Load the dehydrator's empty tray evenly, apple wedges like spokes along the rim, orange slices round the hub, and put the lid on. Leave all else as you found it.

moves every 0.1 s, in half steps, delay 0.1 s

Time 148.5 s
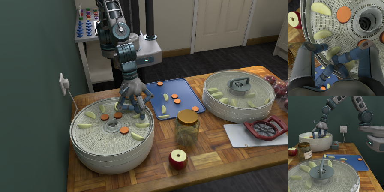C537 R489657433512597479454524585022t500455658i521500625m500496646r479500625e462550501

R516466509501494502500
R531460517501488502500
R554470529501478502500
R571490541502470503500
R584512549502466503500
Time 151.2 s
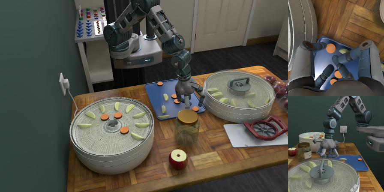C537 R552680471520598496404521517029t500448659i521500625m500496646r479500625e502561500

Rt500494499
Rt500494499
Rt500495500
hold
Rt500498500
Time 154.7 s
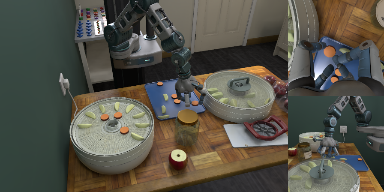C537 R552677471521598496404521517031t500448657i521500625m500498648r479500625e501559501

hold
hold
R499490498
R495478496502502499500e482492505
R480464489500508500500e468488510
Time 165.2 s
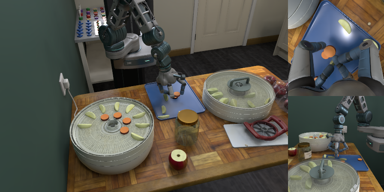C537 R530674485521598502403521492031t500447657i521500625m500497647r479500625e484552509

R450442452501514502500
R435440440501518502500
R428442433501520502500
R424446428501522502500
R423452427501522502500
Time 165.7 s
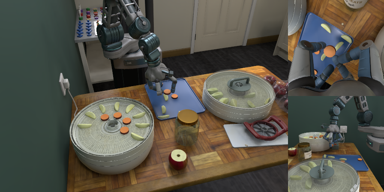C537 R515659470520598499402520506031t500447657i521500625m500497647r479500625e470546512

R420458426501522502500
R420460426498522501500
R419462424498522501500e459506487
R418466423498522501500
R417472424500522500500
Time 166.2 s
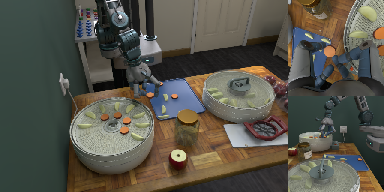C537 R494648451519598495405519526031t500447657i521500625m500497647r479500625e459546510

R418476423500522500500
R418478423500524500500
R415484422498524501500
R414490420498524501500
R414500420498524501500
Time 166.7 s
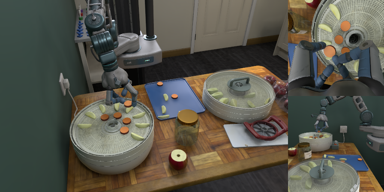C537 R472642430518598492413520545031t500447657i521500625m500497647r479500625e451550502

R418510423500524500500
R424522428499520498500
R433534437497518499500
R448546453497514499500
R466552468498510501500
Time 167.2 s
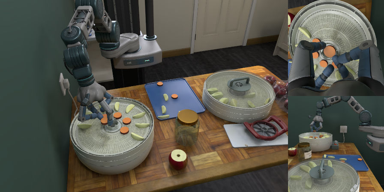C537 R452647411516598488423520561031t500447657i521500625m500497647r479500625e444561488

R482550481498506501500e489532481
R490542490
R495530496
R499520498
hold
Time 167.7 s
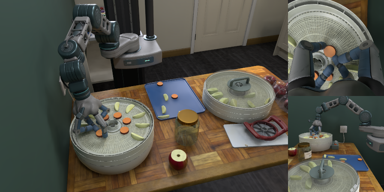C537 R448658408516598487425520563031t500447657i521500625m500497647r479500625e442568483

hold
Rm500499500
hold
hold
Rt500492500m500498500
hold
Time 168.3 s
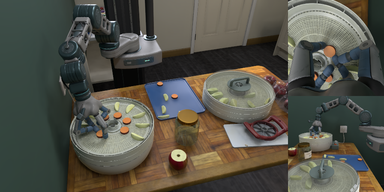C537 R448659407516598487425520563031t500447657i521500625m500497647r479500625e442569482

Rt500492500
Rt500494500m500500499
Rt500498500m500502500
Rt500501500
R500500500
Rt500501500
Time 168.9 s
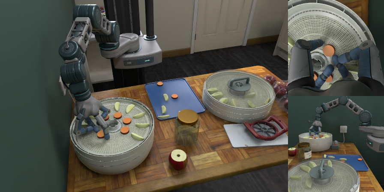C537 R448659407516598487425520563039t500438658i521500625m500496646r479500625e442569482

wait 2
R501490502m500500501
R502478503
R506458513500496500500
R515444526500492500500
R528444551501484502500
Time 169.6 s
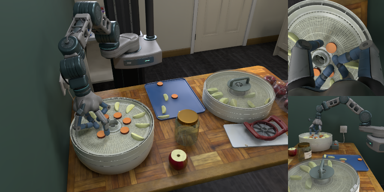C537 R449653409516598487424520562039t500438658i521500625m500496647r479500625e442566484

R541452574502476503500m500500499
R549468590502472503500
R555484598502468503500
R554498601501466502500
R554506601503466501500e507468563
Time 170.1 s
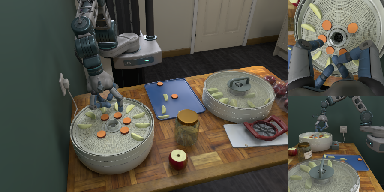C537 R461644430516598491411518542039t500438658i521500625m500496646r479500625e446552500

R554514601503468501500e505476557
R554518601504468502500e507478553
R554522601503468501500
R553524599503468501500
R552528598503468501500
